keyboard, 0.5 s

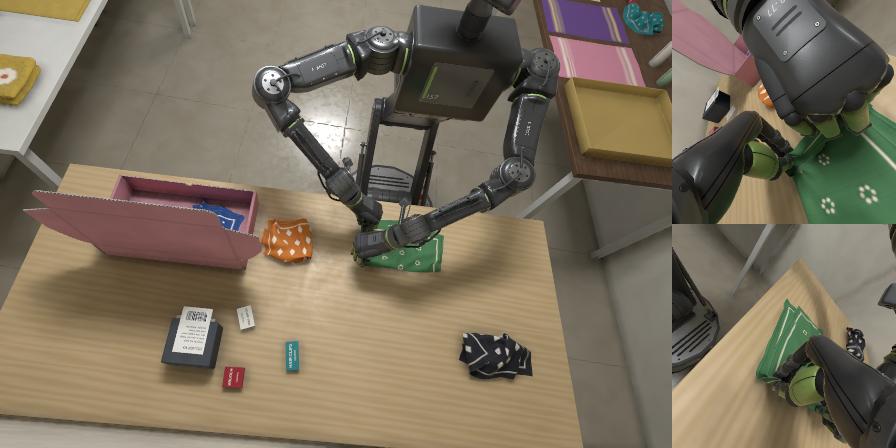R 194 1040 499, -3 99 -13, 100 2 -9, 0, tips 16 34 125, 22 49 125, 6 49 126, -12 47 122, -28 49 109. L 185 1037 390, 0 99 -12, 100 -1 -9, 0, tips 15 -37 125, 21 -51 126, 5 -51 126, -13 -46 122, -28 -49 109. Base. Camera 1082, 9 90 42, 100 -10 0

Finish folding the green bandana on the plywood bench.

L> z47 thumb -3 54 13 index 1 -44 8 middle -1 -39 5 ring -1 -28 1 little 0 -29 0
